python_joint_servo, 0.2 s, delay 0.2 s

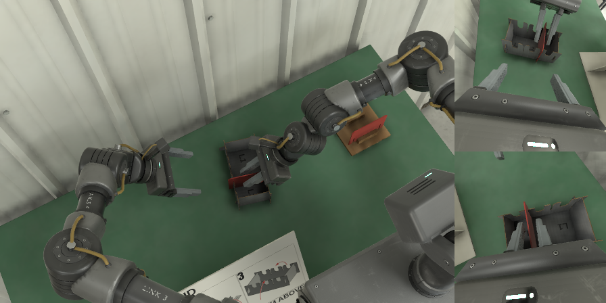R joints 77 13 -103 101 -35 -21 -89, 480 94 60, 17 62 -77, 96 -26 0, 24. L joints 87 43 -110 82 -44 44 -146, 539 217 101, -20 -72 -67, -96 27 0, 90. Torso joints 787. Camera 14 324 1423, 37 -15 -92, -46 -88 -5
right.servo_j([1.351, 0.219, -1.793, 1.771, -0.619, -0.358, -1.561])
right.gripper.move(0.024)
left.servo_j([1.518, 0.750, -1.912, 1.424, -0.762, 0.765, -2.550])
left.gripper.move(0.090)
torso.move(0.787)

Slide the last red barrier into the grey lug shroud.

right.servo_j([1.392, 0.252, -1.774, 1.837, -0.656, -0.356, -1.513])
left.servo_j([1.518, 0.751, -1.911, 1.426, -0.762, 0.764, -2.549])
